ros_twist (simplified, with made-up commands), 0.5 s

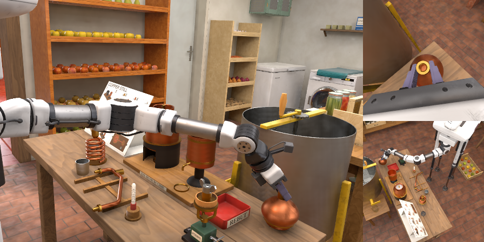R 653 -675 115, 31 -55 -78, -87 -49 0, 29. Base. Camera -240 -615 567, 92 28 -28, 31 -95 6

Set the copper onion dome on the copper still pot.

twist: {linear: {x: 0.050, y: 0.093, z: 0.201}, angular: {x: 0.00, y: 0.00, z: 0.25}}
gripper: {position: 0.000}
cmd_vel: {linear: {x: 0.000, y: 0.000}, angular: {z: 0.000}}
